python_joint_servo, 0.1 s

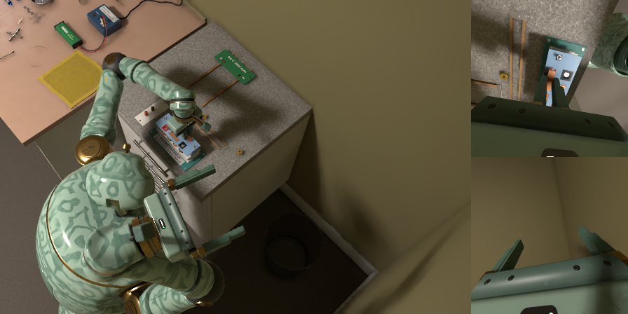R joints 169 11 -18 71 101 -165 -89, 349 -234 745, 99 3 10, 3 -100 -2, 110. L joints 118 66 -79 130 -122 127 -51, 440 271 82, 0 0 -100, -94 -33 -1, 11. Torso joints 126. Base. Camera 222 -506 1508, 21 40 -89, 92 -40 4
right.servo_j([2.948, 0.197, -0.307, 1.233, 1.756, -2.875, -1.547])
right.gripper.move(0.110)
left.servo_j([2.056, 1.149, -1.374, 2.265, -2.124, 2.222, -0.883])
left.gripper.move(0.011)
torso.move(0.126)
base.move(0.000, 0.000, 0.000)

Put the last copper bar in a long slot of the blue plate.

right.servo_j([2.949, 0.197, -0.308, 1.233, 1.757, -2.876, -1.545])
left.servo_j([2.036, 1.178, -1.348, 2.310, -2.130, 2.173, -0.845])
left.gripper.move(0.008)
